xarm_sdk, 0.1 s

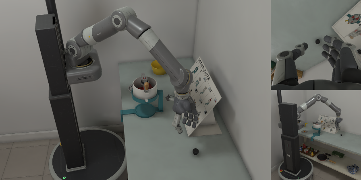R 515 -529 163, 8 -14 -99, 85 53 -1, 49, tips 0 -39 176, 30 34 178, 0 33 178, -30 34 178. Base. Camera 64 -1554 1212, 16 79 -60, 97 -22 -3
arm.set_servo_cartesian([515.4, -529.1, 163.4, -179.7, 9.2, 122.3])
arm.set_gripper_position(276)
arm.move_thumb(0.0, -39.2, 176.0)
arm.move_index(30.3, 33.6, 178.3)
arm.move_middle(0.0, 33.5, 178.2)
arm.move_ring(-30.3, 33.8, 178.2)
base.move(0.0, 0.0, 0.0)

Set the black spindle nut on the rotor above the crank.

arm.set_servo_cartesian([542.6, -558.0, 128.1, -180.0, 10.2, 125.2])
arm.set_gripper_position(253)
arm.move_thumb(0.0, -35.0, 175.0)
arm.move_index(30.3, 31.4, 177.8)
arm.move_middle(0.0, 31.2, 177.8)
arm.move_ring(-30.3, 31.5, 177.7)
